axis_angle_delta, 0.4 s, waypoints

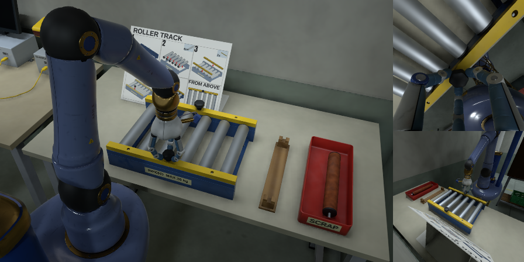R 344 -74 113, -1 0 -100, -99 -17 1, 30, tips 0 -23 146, 20 12 146, -19 11 146. Base. Camera -332 -387 841, 72 24 -65, 33 -94 2

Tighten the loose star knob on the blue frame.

position: 0.0 0.0 0.1; rotation: -0.01 0.00 1.00 12.3; gripper: 3.6; thumb: 0.0 -0.5 -0.1; index: 0.4 0.3 0.0; middle: -0.5 0.3 -0.1
base: 0.0 0.0 0.0
